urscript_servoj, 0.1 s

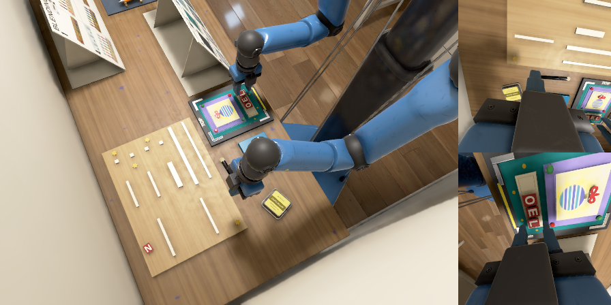R joints -5 -21 129 0 -109 -86, 297 -198 54, 0 0 -100, 100 1 0, 34. L joints -12 10 113 -2 -111 9, 502 131 135, 21 -1 -98, -4 -100 0, 0. Torso joints 720. Base. Camera 686 328 1022, -23 -32 -92, -89 45 6
servoj([-0.0792, -0.3637, 2.2568, 0.0000, -1.8954, -1.4982]) # right
rq_move(163) # right
servoj([-0.2148, 0.1686, 1.9729, -0.0355, -1.9329, 0.1573]) # left
rq_move(255) # left
set_torso([0.720])
set_base([0.000, 0.000, 0.0000])

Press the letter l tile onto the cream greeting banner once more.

servoj([-0.0842, -0.3805, 2.2264, -0.0005, -1.8394, -1.4933]) # right
rq_move(254) # left
